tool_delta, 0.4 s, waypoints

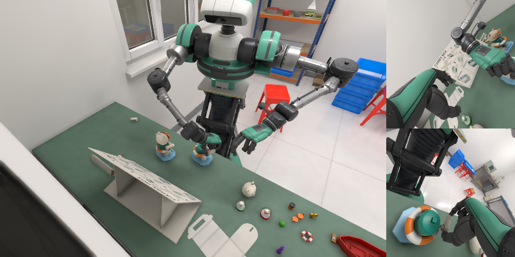R 74 707 594, 12 99 -10, 81 -3 58, 27, tips 15 16 124, 15 72 125, 6 45 62, -10 43 56, -22 42 51. L 179 576 477, -28 92 -26, 89 35 29, 60, tips 15 -9 124, 24 -84 125, 6 -84 125, -10 -40 66, -21 -39 60. Base. Camera 1619, -2 68 73, 100 2 0

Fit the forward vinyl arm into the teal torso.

R504499500500500500485t502521496i503481495m500500500r500500500l500500500 L500500500t500500500i500500500m500500500r500500500l499500500 B500500500
